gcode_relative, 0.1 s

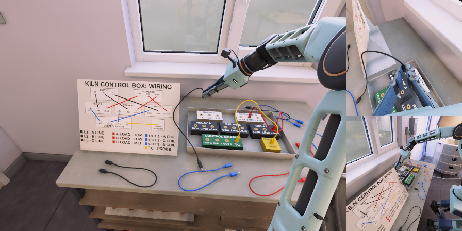R 640 49 202, 30 57 -76, 95 -26 18, 11. Base. Camera 5 142 588, 77 6 -63, 8 -100 0

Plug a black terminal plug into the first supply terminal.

G91 G1 X13.4 Y-2.3 Z-22.5 A2.5 B2.0 C-0.3 S0.4
